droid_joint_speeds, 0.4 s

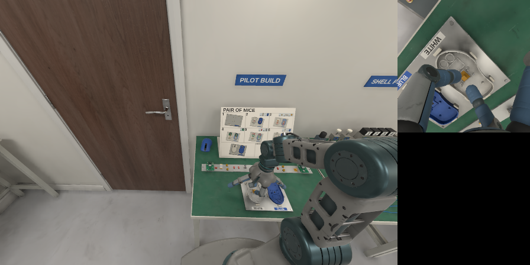R joints 76 -74 0 137 0 42 7, 357 -172 50, 0 0 -100, 99 -17 0, 18, tips 0 -18 157, 124 0 138, 0 18 157, -124 0 138. Torso joints 526. Base. Camera 24 150 708, 76 -11 -64, -15 -99 0

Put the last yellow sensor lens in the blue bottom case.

[0.08, 0.22, 0.05, -0.25, 0.00, 0.20, -0.28, 0.89, 0.000, 0.000, 0.000, 0.000, 0.000, 0.000, 0.000, 0.000, 0.000, 0.000, 0.000, 0.000, 0.000, 0.000, 0.000, 0.000]
